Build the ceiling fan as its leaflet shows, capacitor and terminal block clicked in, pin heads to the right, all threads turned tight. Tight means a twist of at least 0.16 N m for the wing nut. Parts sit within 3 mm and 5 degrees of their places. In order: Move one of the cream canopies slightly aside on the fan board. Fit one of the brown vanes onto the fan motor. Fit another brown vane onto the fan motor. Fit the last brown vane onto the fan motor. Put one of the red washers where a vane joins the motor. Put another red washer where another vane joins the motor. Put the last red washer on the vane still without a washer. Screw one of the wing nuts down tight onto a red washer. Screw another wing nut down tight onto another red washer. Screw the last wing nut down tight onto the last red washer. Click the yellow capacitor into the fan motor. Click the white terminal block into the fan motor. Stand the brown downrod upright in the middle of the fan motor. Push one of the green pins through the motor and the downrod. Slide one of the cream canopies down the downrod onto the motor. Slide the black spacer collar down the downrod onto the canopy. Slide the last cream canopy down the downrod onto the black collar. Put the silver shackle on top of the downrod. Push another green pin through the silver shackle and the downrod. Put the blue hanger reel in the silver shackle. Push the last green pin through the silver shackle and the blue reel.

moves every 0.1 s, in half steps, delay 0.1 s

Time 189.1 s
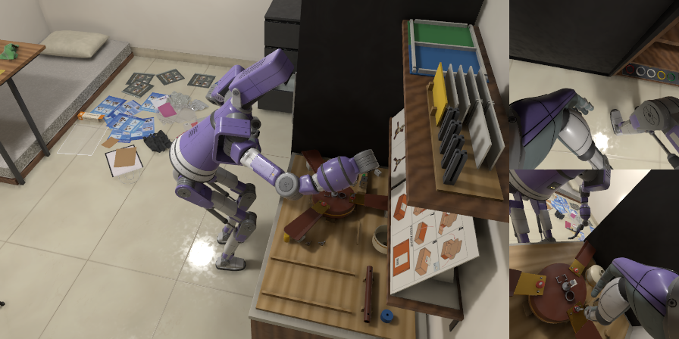C545 R589793524518598499476505597010t515529624i515564625m506544575r490540567e527777502 L481917688442561445435425486096t515512623i521394624m504394625r487393622e439819712

R452510429493498508500e460478469
R465526442495500509500e472494480
R475536454495500509500
R476554457497500510500
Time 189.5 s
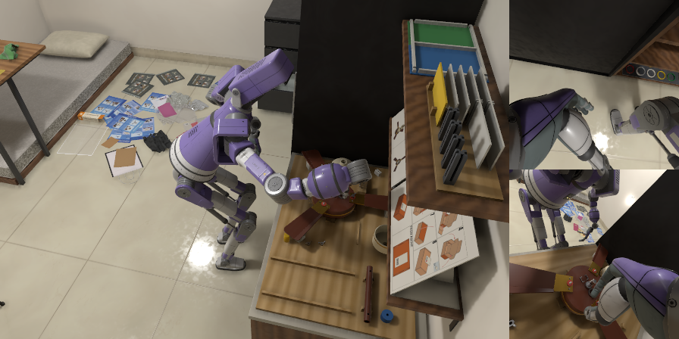C545 R579795509513599494474509596010t515529624i515564625m506544575r490540567e517772495 L481917688442561445435425486096t515512623i521394624m504394625r487393622e439819712

R475576454498502512500
R474588452500502512500
R471598452504502509500
R471596457505502507500
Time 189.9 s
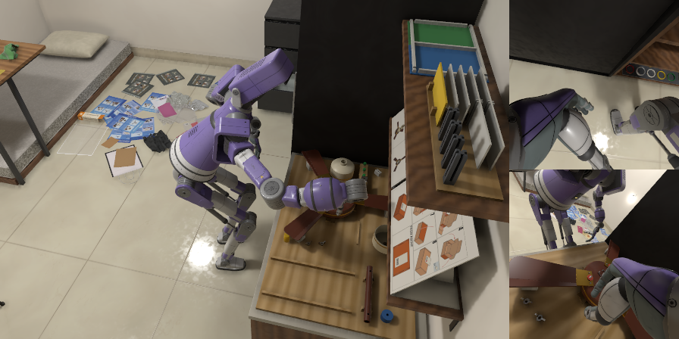C545 R573810499505600493474508596010t515529624i515564625m506544575r490540567e513777493 L481917688442561445435425486096t515512623i521394624m504394625r487393622e439819712

R469590460506502506500
R472574469507502504500
R478550477506502501500
R489528487
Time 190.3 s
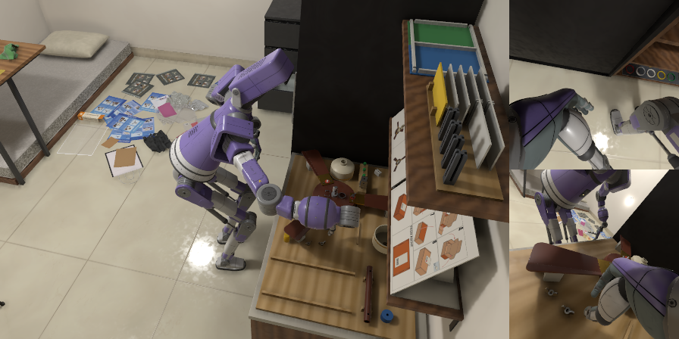C545 R567829490500600498476502597010t515529624i515564625m506544575r490540567e509783491 L481917688442561445435425486096t515512623i521394624m504394625r487393622e439819712

R496512495
hold
hold
hold
hold
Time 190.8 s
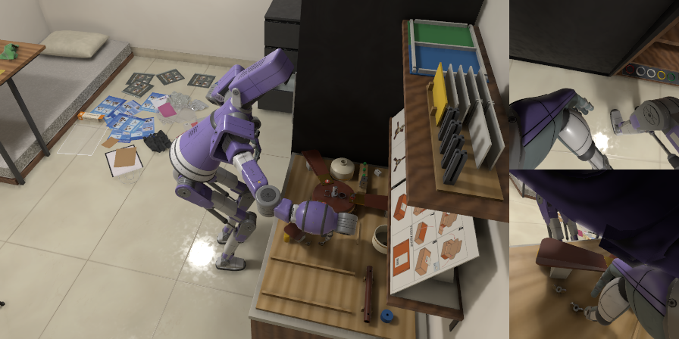C545 R565832489500600499476501597010t515529624i515564625m506544575r490540567e508784491 L481917688442561445435425486096t515512623i521394624m504394625r487393622e439819712

R501516498
R501532498
R501540498502500501500
R501536498
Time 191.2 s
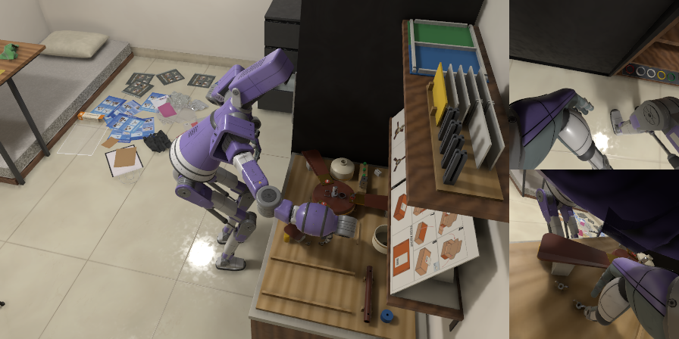C545 R565837488500600499476501597010t515529624i515564625m506544575r490540567e508785491 L481917688442561445435425486096t515512623i521394624m504394625r487393622e439819712

R501532498
R500524500
R500514500
Re501494498
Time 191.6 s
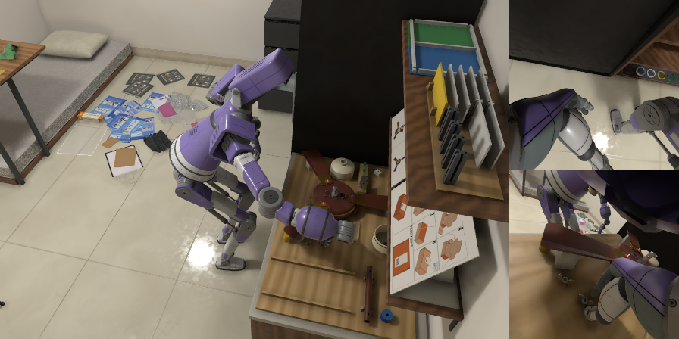C545 R565843488500600500476500597010t515529624i515564625m506544575r490540567e509788492 L481917688442561445435425486096t515512623i521394624m504394625r487393622e439819712

hold
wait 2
Rt500502500i500499500
Rt500505500i500496500
hold
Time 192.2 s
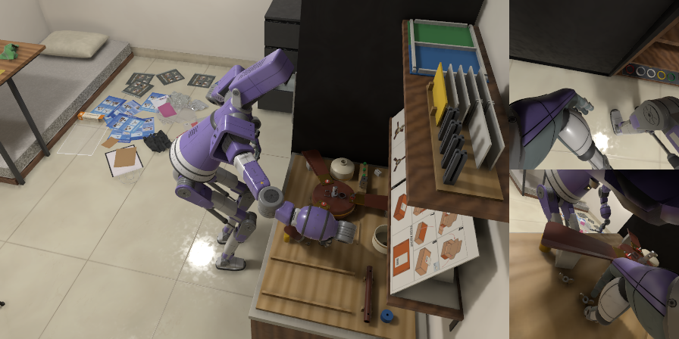C545 R565843488500600500476500597009t515530624i515564625m506544575r490540567e509787492 L481917688442561445435425486096t515512623i521394624m504394625r487393622e439819713

Rt500504500i500496500
Rt500504500i500496500
Ri500496500
Rt500504500i501496500
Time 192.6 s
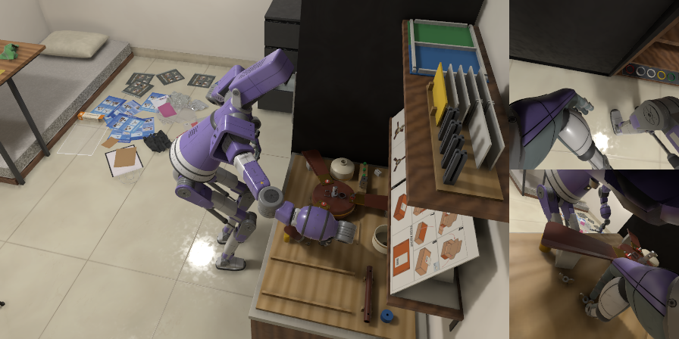C545 R565843488500600500476500597002t515535624i516559625m506544574r490540567e509787492 L481917688442561445435425486096t515512623i521394624m504394625r487393622e439819713

Rt500504500i501496500
Rt500504500i501496500
Rt500504500i500496500
Rt500502499i500497499r500500499
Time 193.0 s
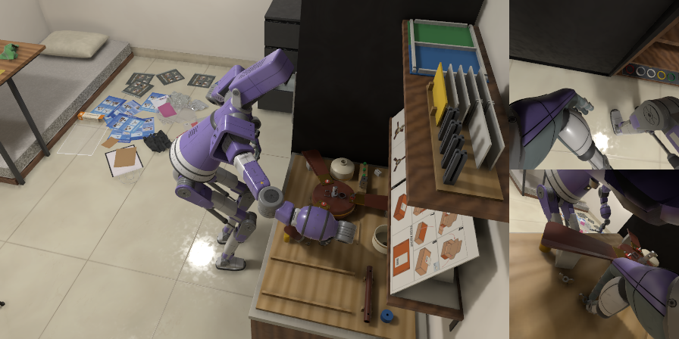C545 R565843488500600500476500597000t515539624i517555626m506544574r490540567e509787492 L481917688442561445435425486096t515512623i521394624m504394625r487393622e439819713

Rt501506497i501493497m500500497r500500498
Rt501508497i501492497r500500497
Rt501509497m500500497r500500497
Rm500500497r500500497
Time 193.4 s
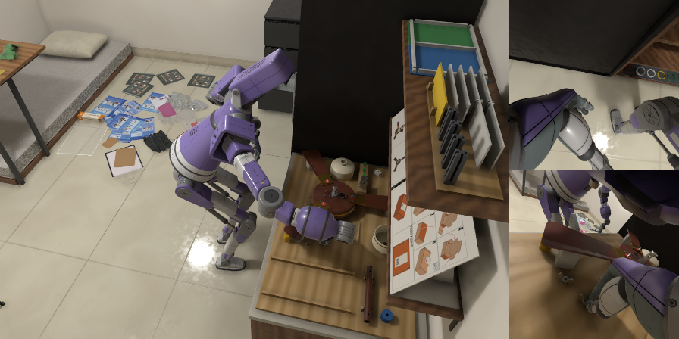C545 R565843488500600500476500597000t515540624i516554625m506544572r490540565e509787492 L481917688442561445435425486096t515512623i521394624m504394625r487393622e439819713

Rm500500497r500500497
Rt501507498i501492497m500500497r500500497
R500496500
R499476502m500500497r500501497
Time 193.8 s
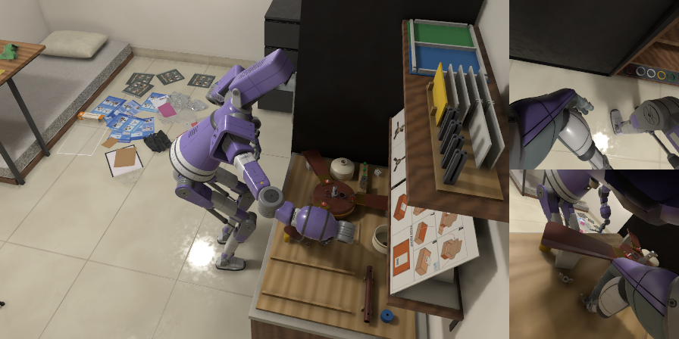C545 R565843488500600500476500597000t515540624i516554625m506544569r490540561e509787492 L481917688442561445435425486096t515512623i521394624m504394625r487393622e439819713

R501452507
R502430530500502500500
R501420557500504500500t501508497m500500497r500501498
R499414577500506500500
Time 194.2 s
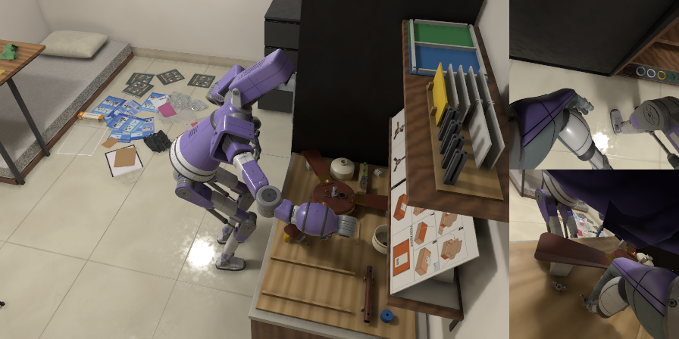C545 R566834491500600500477500597000t515540624i516553625m506544566r490541558e507784490 L481917688442561445435425486096t515512623i521394624m504394625r487393622e439819713

R498416583502508501500
R496422587503510499500m500501498r500501499
R496430587503512499500
R497452573503510499500
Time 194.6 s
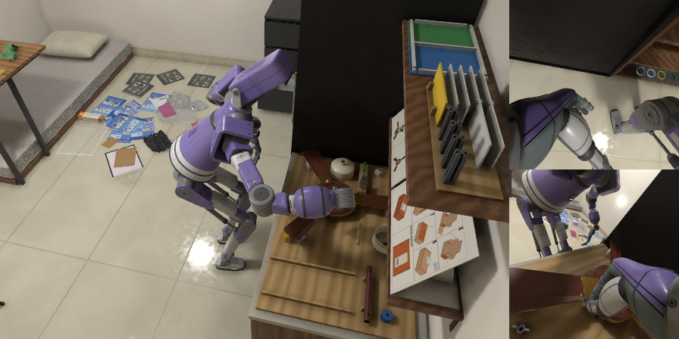C545 R565816509500600500482501598000t515540624i516553625m506544563r490542556e502780488 L481917688442561445435425486096t515512623i521394624m504394625r487393622e439819713

R500470566504510500500e496488498
R506492572504512500500
R514506587504512500500
R525522600503510499500
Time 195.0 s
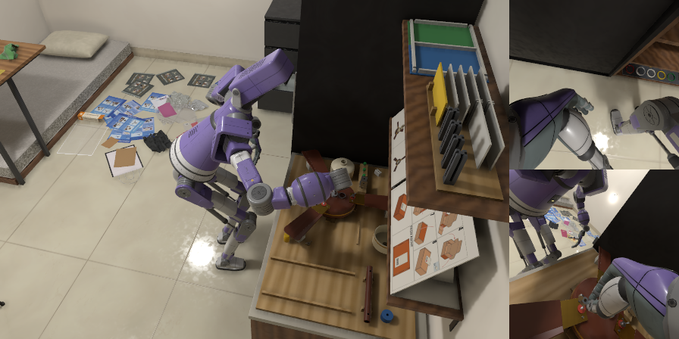C545 R565809524501600501490499600000t515540624i516553625m506545562r490543556e501778488 L481917688442561446435425486096t515512623i521394624m504394625r487393622e439819712

R534532601503510499500
R533534586503508499500
R529528568503506499500
R529526564
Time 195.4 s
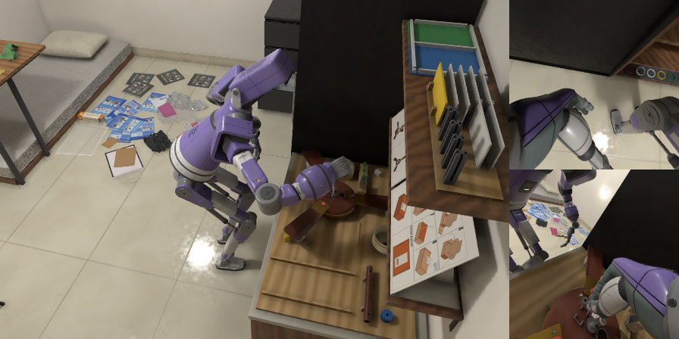C545 R571815545501600502497498600000t515540624i516553625m506545562r490543556e509782491 L481917688442561446435425486096t515512623i521394624m504394625r487393622e439819713

R528526561501502498500
R526522553501502498500
R520516538e525502516
R511508522e515500510
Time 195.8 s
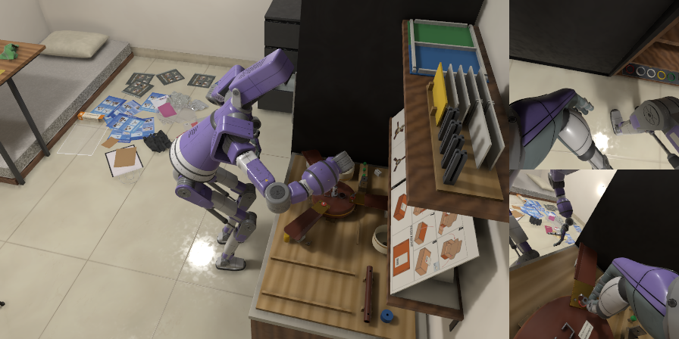C545 R576820558501600503499497600000t515540624i516553625m506545562r490543556e517785496 L481917688442561446435425486096t515512623i521394624m504394625r487393622e439819713

Re502498501
hold
hold
R501506498504500500500
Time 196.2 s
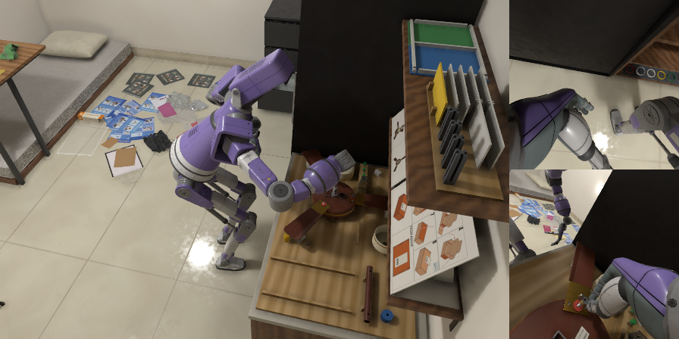C545 R578821560501600503500497600000t515540624i516553625m506545562r490543556e519785497 L481917688442561445435425486096t515512623i521394624m504394625r487393622e439819712

R501514498509502500500
R501516498
R500512500502500501500
R500510500
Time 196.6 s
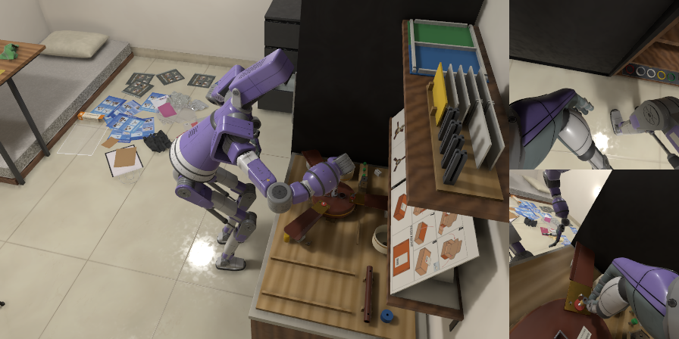C545 R578823560501600507501493600000t515540624i516553625m506545562r490543556e518786497 L481917688442561445435425486096t515512623i521394624m504394625r487393622e439819713

R500510500
hold
hold
hold
